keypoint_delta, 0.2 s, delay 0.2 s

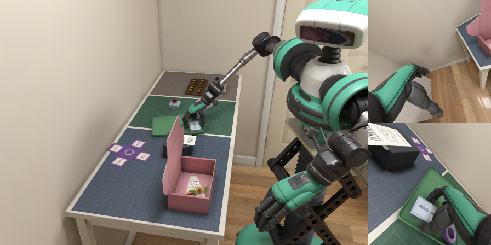R 42 866 1426, -2 100 -1, -99 -2 -11, 66, tips 15 6 124, 24 88 125, 6 88 126, -10 40 66, -21 39 59. L 222 572 520, 0 100 0, 99 0 14, 96, tips 15 12 123, 21 -106 124, 4 -106 125, -13 -107 122, -28 -104 102. Base. Camera 888, -1 51 86, 100 2 0

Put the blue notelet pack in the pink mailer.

R500500500486499499512500501t500507500i500492500m500492500r500500499l500500500 L500500500 B500500500
